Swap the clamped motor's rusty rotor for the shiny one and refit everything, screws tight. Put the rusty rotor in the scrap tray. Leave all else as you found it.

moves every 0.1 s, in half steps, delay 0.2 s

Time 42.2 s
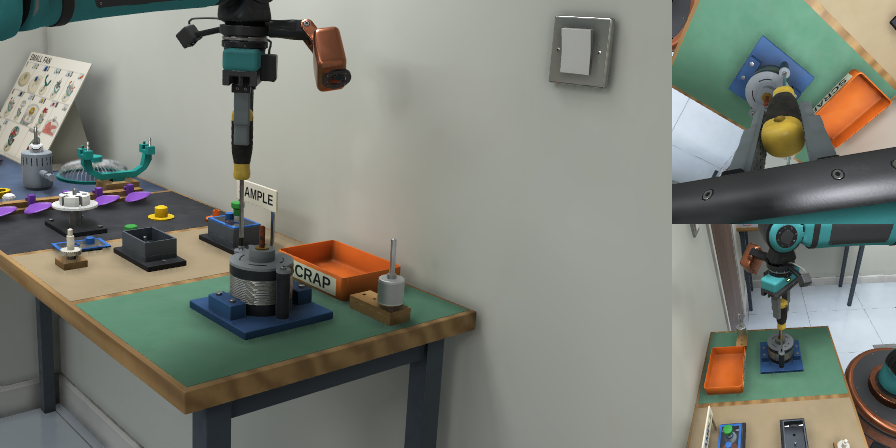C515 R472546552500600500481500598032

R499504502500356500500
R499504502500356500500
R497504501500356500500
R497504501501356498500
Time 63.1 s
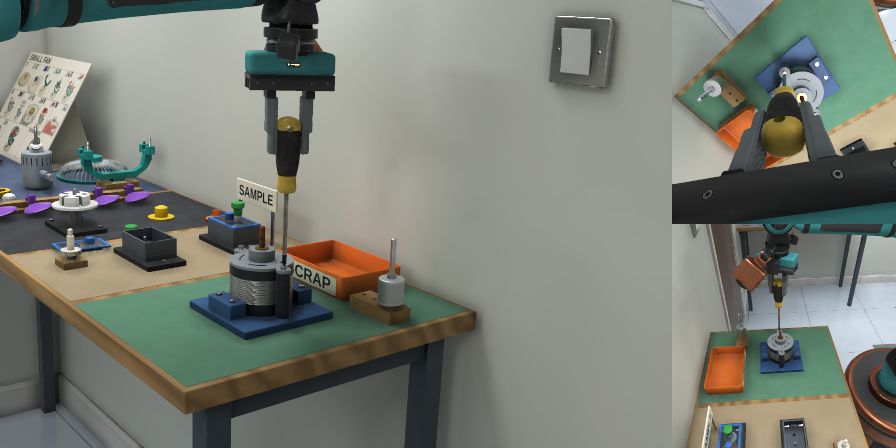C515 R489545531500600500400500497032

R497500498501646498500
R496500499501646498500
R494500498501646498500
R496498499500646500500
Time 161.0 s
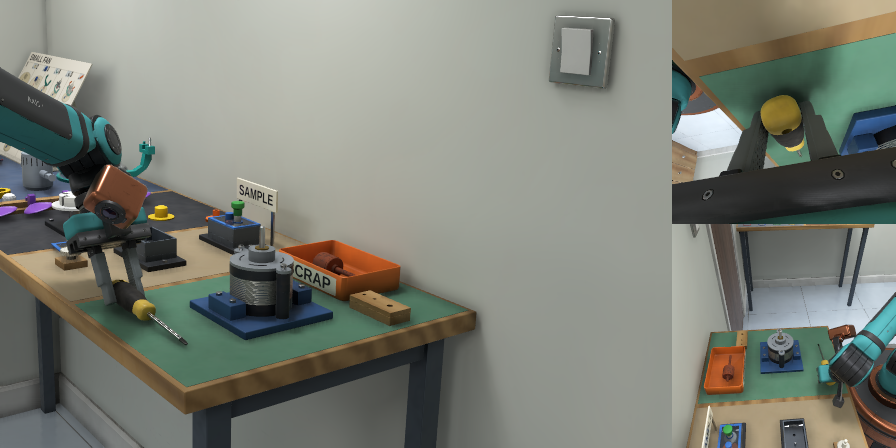C515 R432601541528589465577500564033

R527384463564500552500
R533392457562500551500
R538406453560502547500
R542420448555502544500
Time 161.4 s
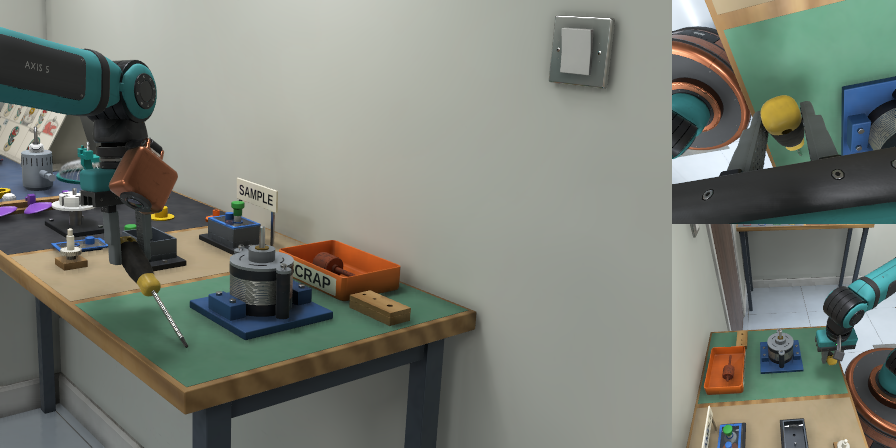C515 R436583535500600499577501564033

R544430445552502542500
R547440440550500541500
R548450438548500539500
R551458435548500539500
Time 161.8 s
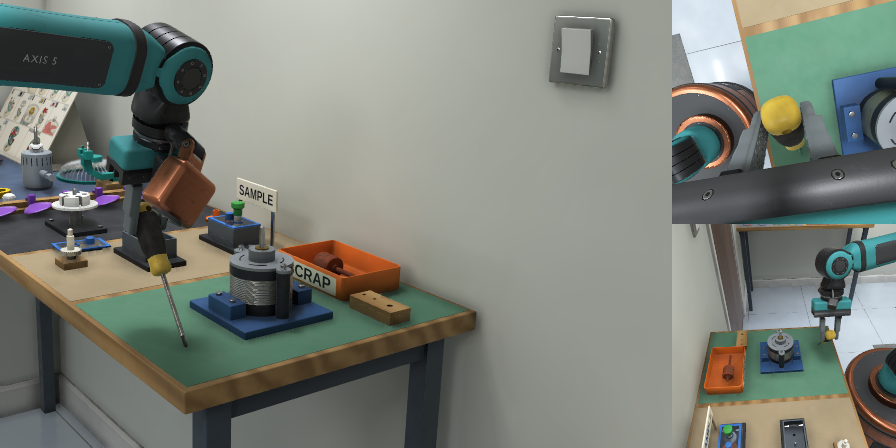C515 R443570526475592530577500563033

R553464432548500539500
R558472428550500541500
R549482437543500533500
R532496456528500523500
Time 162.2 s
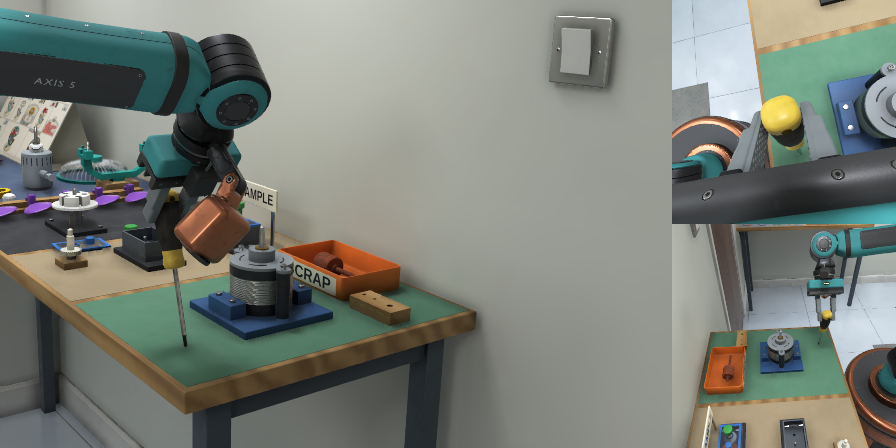C515 R452564515456573553577500564033

R514504478505500503500
R504510491483500486500
R501512496467500473500
R501514496460500466500
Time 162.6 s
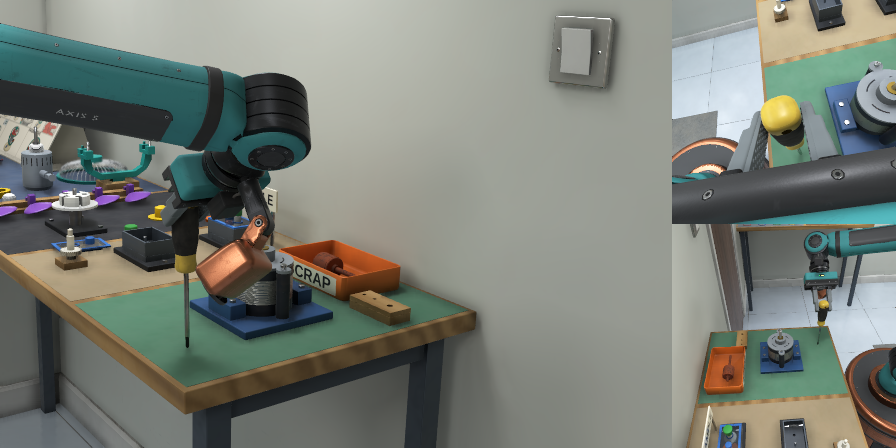C515 R457563509451564560577500563034

R502514497457500464500
R502514494457500464500
R502512497457500464500
R502510494458500465500
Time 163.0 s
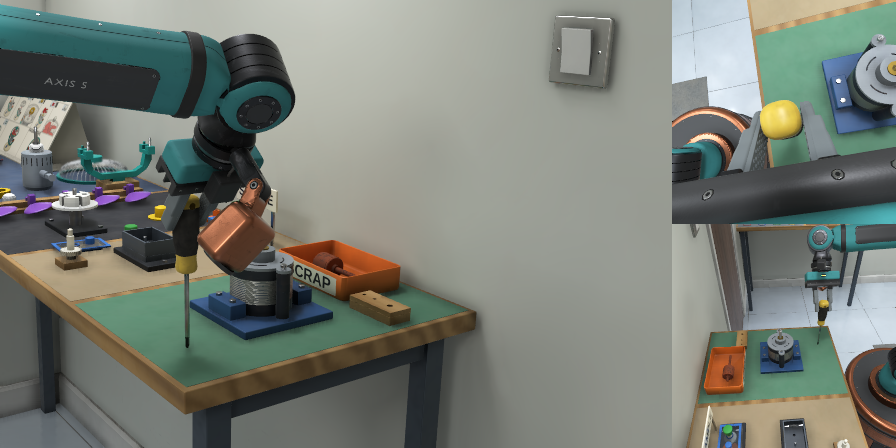C515 R458565509465584542577500564032

R501510496460500463500
R502508494458500465500
R502508494457500464500
R502506494457502464500
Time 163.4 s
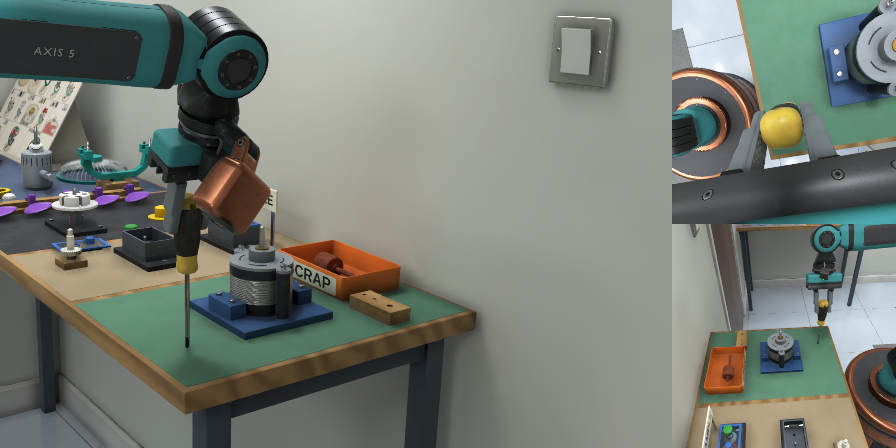C515 R458566508483596521577500564032

R501506496465500469500
R499504497
hold
hold
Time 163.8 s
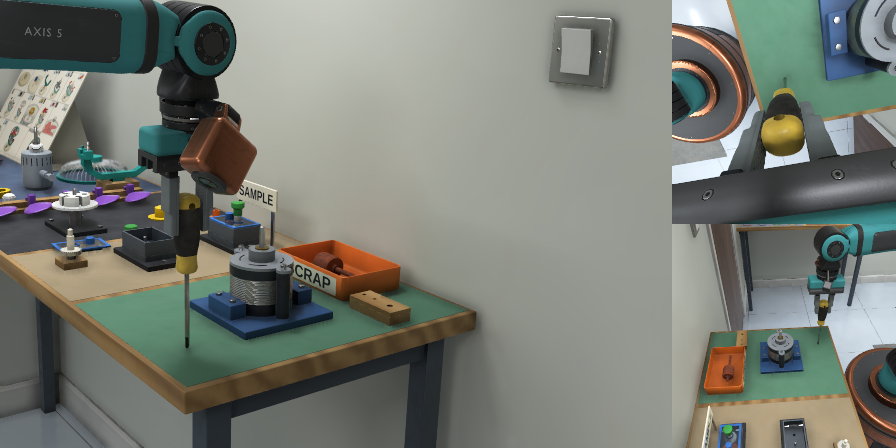C515 R459567507500600502577499564032

hold
R497502501500500500490
R497502501500500500490
R497500501500500500490
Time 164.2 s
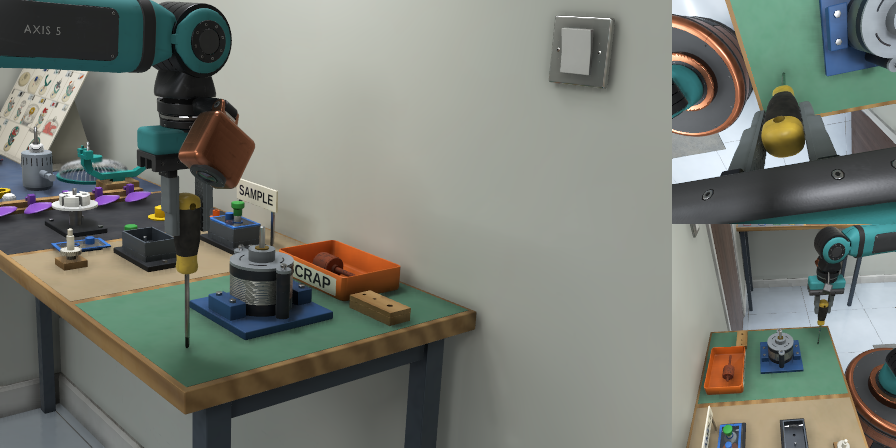C515 R459567507500600500577500564032

R496488502500496500500
R497472505500488500500
R499458516500456500500
R503454528500422500500
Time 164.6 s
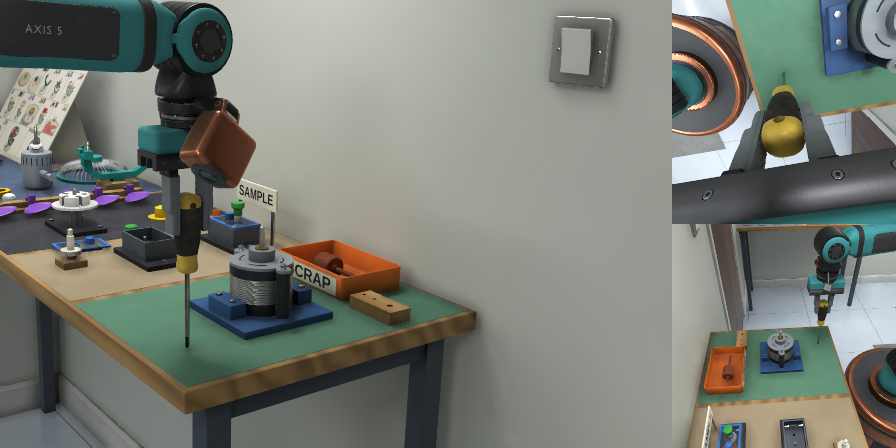C515 R459566507500600500576500565031

R507456540500388500500
R511460548500370500500
R512462551501362498500
R510462553501358498500
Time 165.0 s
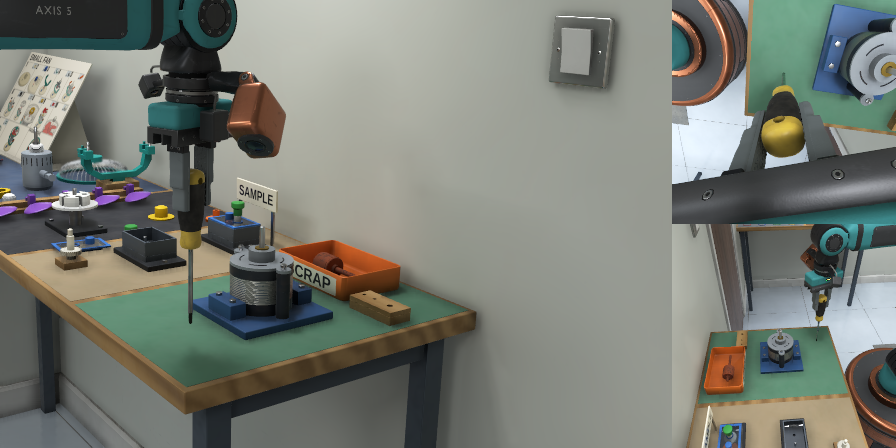C515 R461558513500600500532500595031

R510464553501358498500
R509464552500356500500
R510466553500356500500
R510468553500356500500
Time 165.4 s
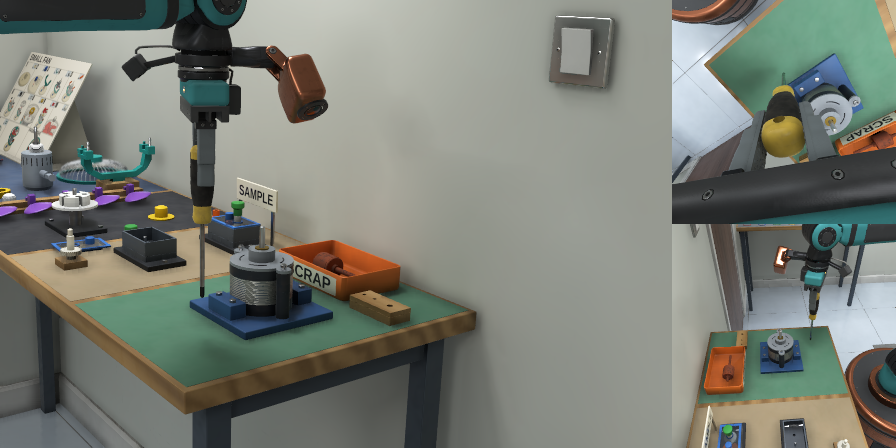C515 R463552521500600500453501588031

R510470553502358501500
R510470550500358500500
R510472550500358500500
R510474553500356500500
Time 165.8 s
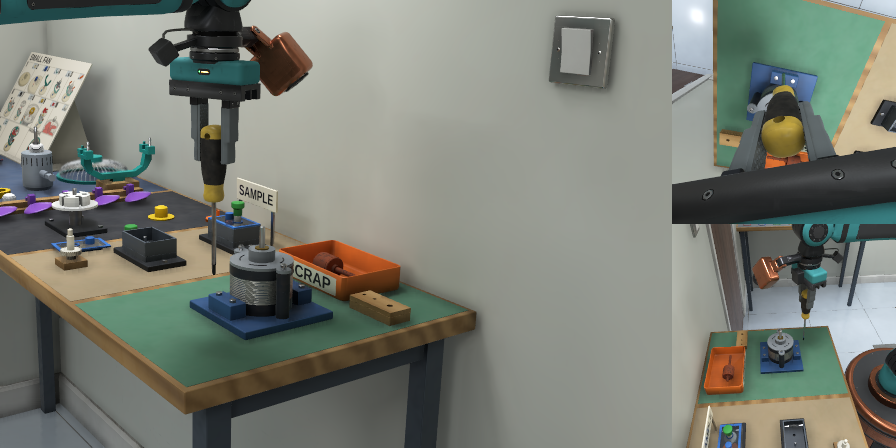C515 R465547530500600500403500526031

R510476553500356500500
R510478553499356502500
R510476550499356502500
R510478550499356502500
